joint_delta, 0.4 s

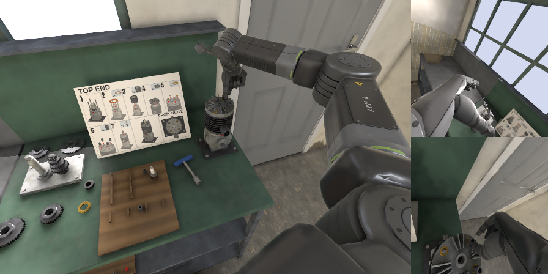R joints 92 57 -93 74 62 -83 79, 551 -480 1053, -6 11 -99, 49 -86 -13, 9, tips 15 30 125, 15 64 126, 6 43 74, -10 41 66, -21 39 59. L joints 75 118 -16 132 103 -65 107, 279 349 1433, 71 -55 -43, -63 -78 -3, 96, tips 15 12 123, 21 -106 124, 4 -106 125, -13 -107 122, -28 -104 102. Torso joints 379. Base. Head -34 45. Camera 56 -47 1473, 59 -39 -71, -55 -83 0

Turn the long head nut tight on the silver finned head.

R515493485536504481538499t500501500i500500500m500500500r500500500l500500500 L500501502501501499501500 B500500500 E500500
